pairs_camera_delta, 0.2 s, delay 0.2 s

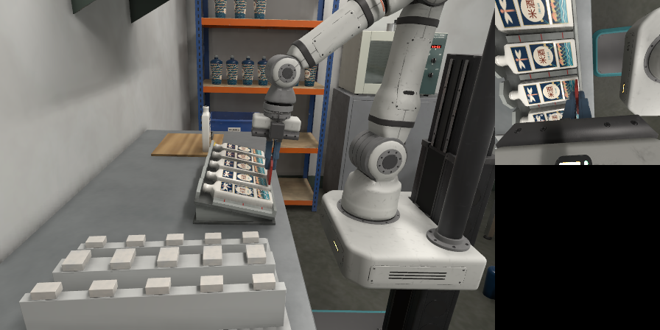R 57 -2 816, -10 93 35, 100 9 4, 4. Base. Camera 383, 2 -94 -35

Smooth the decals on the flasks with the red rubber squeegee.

position x=-38 y=+5 z=-55 rotation rx=+0.0 ry=-0.3 rz=-0.4 grip=-4 | base forward=+0 left=+0 turn_left=+0.0
